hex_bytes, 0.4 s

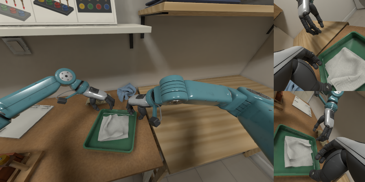R -5 341 261, -6 100 5, -79 -8 61, 30, tips 15 24 124, 21 68 125, 4 70 125. L -175 376 330, 7 100 2, -99 7 -12, 54, tips 15 -13 124, 21 -81 125, 4 -81 125. Base. Head -12 38. Camera 499, 0 62 79, 100 0 0

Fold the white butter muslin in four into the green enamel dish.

8017FD804800800800B0E80080080080080080080080080080278B976779831A4C706800800800800800800800800800800800800800800
